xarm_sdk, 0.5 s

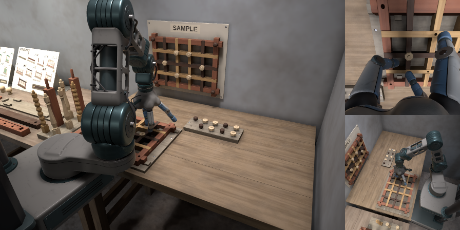R 419 -22 879, 0 0 -100, 62 79 0, 29, tips 0 -24 157, 112 0 148, 0 24 157, -110 0 149. Base. Camera -240 -612 1410, 71 51 -48, 56 -82 -3
arm.set_servo_cartesian([419.1, -21.8, 879.1, 180.0, -0.1, 141.7])
arm.set_gripper_position(156)
arm.move_thumb(0.0, -24.4, 157.3)
arm.move_index(111.7, 0.0, 148.0)
arm.move_middle(0.0, 24.1, 157.0)
arm.move_ring(-110.5, 0.0, 148.8)
base.move(0.0, 0.0, 0.0)

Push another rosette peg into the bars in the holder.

arm.set_servo_cartesian([516.7, -82.8, 882.5, 180.1, -0.1, 141.7])
arm.set_gripper_position(164)
arm.move_thumb(0.0, -25.1, 157.5)
arm.move_index(123.4, 0.0, 138.3)
arm.move_middle(0.0, 24.5, 157.3)
arm.move_ring(-123.5, 0.0, 138.3)
